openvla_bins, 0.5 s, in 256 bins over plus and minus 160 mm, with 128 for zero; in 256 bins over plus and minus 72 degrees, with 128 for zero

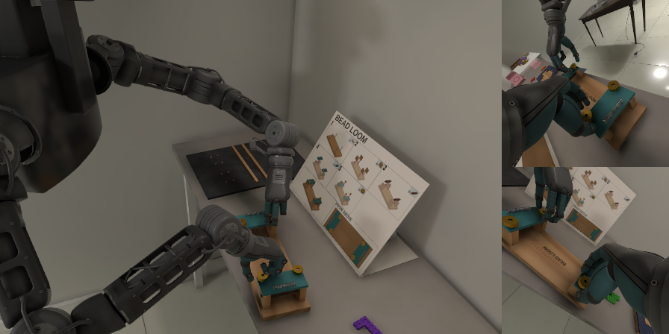R 24 249 999, -1 83 56, 91 -22 34, 39, tips 15 20 124, 24 74 125, 6 74 125, -10 40 66. L 59 131 1175, -1 82 57, 10 -57 81, 38, tips 16 -20 125, 24 -73 125, 6 -73 125, -10 -41 66. Base. Camera 866, 0 -83 -56

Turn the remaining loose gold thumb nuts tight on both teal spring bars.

127 128 128 128 55 79 104 128 128 128 128 128 128 128 128 128 128 128 128 128 128 128 129 57 78 101 128 128 128 128 128 128 128 128 128 128 128 128 128 128 128
